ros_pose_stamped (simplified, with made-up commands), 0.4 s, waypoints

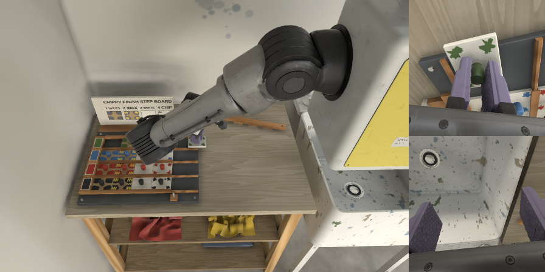R 221 -185 1028, -2 14 -99, -24 96 13, 94. L 365 402 885, -1 0 -100, -91 42 0, 16. Base. Camera -408 394 1743, 67 -2 -74, -2 -100 0
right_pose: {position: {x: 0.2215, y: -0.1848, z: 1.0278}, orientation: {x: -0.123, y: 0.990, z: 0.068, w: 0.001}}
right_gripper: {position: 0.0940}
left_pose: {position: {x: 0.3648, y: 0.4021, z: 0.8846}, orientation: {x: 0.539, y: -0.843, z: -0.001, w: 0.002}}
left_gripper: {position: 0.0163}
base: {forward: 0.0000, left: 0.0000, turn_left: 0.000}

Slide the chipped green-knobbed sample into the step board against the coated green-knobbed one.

right_pose: {position: {x: 0.2221, y: -0.1849, z: 1.0280}, orientation: {x: -0.123, y: 0.990, z: 0.068, w: 0.001}}
left_pose: {position: {x: 0.3828, y: 0.4312, z: 0.8764}, orientation: {x: 0.539, y: -0.842, z: -0.002, w: 0.000}}
left_gripper: {position: 0.0003}
base: {forward: 0.0000, left: -0.0002, turn_left: 0.000}
